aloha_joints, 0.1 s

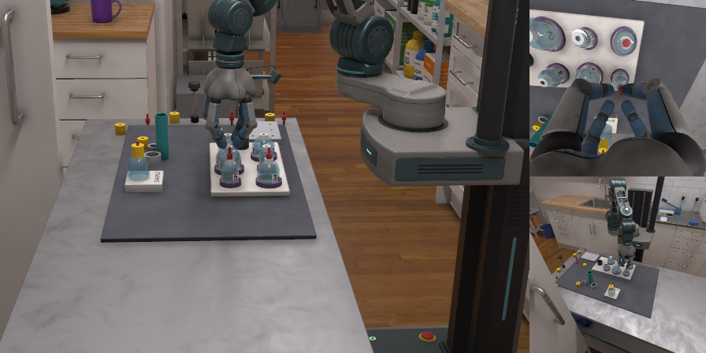R joints 51 -84 21 107 -1 52 -15, 480 84 129, 1 2 -100, 65 76 2, 25, tips 0 -22 157, 22 0 157, 0 22 157, -22 0 158. Torso joints 590. Camera 539 1809 743, -7 -92 -38, -100 7 2
[0.888, -1.472, 0.358, 1.859, -0.016, 0.906, -0.264, 0.15, 0.000, -0.022, 0.157, 0.022, 0.000, 0.157, 0.000, 0.022, 0.157, -0.022, 0.000, 0.158, 0.590]

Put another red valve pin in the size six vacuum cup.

[0.948, -1.440, 0.316, 1.891, -0.019, 0.921, -0.351, 0.18, 0.000, -0.026, 0.157, 0.026, 0.000, 0.157, 0.000, 0.026, 0.157, -0.026, 0.000, 0.158, 0.590]
